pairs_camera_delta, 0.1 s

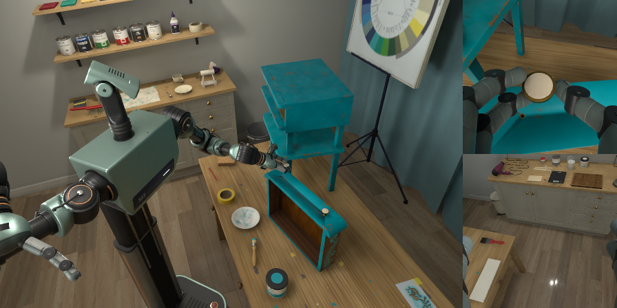R -328 231 502, 54 80 -27, -82 44 -37, 126, tips 0 -75 146, 12 74 147, -12 74 147. L 244 54 1414, 79 22 57, 39 53 -75, 20, tips 0 21 145, 12 -21 146, -12 -12 147. Camera 1324, -9 -78 -62

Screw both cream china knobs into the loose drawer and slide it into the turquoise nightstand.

R: position x=-2 y=+1 z=+0 rotation rx=+0.0 ry=+0.1 rz=+0.0 index index_x=+0 index_y=+0 index_z=+0 middle middle_x=+0 middle_y=+0 middle_z=+0 | L: position x=+10 y=-19 z=+10 rotation rx=+0.5 ry=-5.4 rz=+1.1 grip=-15 thumb thumb_x=+0 thumb_y=-8 thumb_z=-2 index index_x=+0 index_y=+6 index_z=-2 middle middle_x=+0 middle_y=+6 middle_z=-2
